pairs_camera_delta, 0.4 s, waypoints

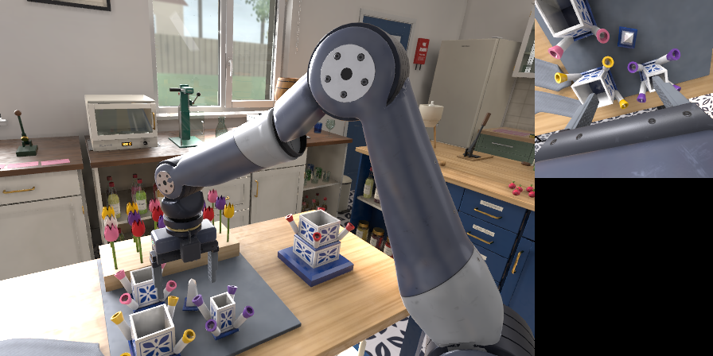R -159 207 624, -4 94 34, 86 -14 49, 94. Base. Camera 553, 5 -94 -34

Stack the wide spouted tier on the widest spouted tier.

position x=-53 y=+33 z=-36 rotation rx=-0.5 ry=-0.3 rz=+0.9
